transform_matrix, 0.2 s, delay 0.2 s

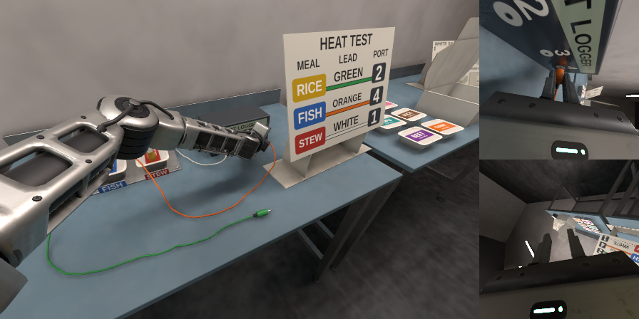R 121 -504 342, 81 -40 -42, 3 76 -66, 32. L 736 127 50, 92 -5 -39, 35 -36 86, 14. Base. Head 17 38. Camera 121 25 423, 76 23 -61, 29 -96 0
right matrix: -0.579 0.029 0.815 0.121 -0.521 0.755 -0.397 -0.504 -0.626 -0.655 -0.422 0.342; gripper: 0.032
left matrix: 0.181 0.349 0.919 0.736 0.931 -0.362 -0.046 0.127 0.316 0.864 -0.391 0.050; gripper: 0.014
base: 0.000 0.000 0.000
head: 0.296 0.661

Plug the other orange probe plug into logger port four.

right matrix: -0.580 0.028 0.814 0.123 -0.522 0.755 -0.398 -0.503 -0.625 -0.655 -0.424 0.342
left matrix: 0.172 0.348 0.922 0.748 0.932 -0.361 -0.037 0.138 0.320 0.865 -0.386 0.050; gripper: 0.000
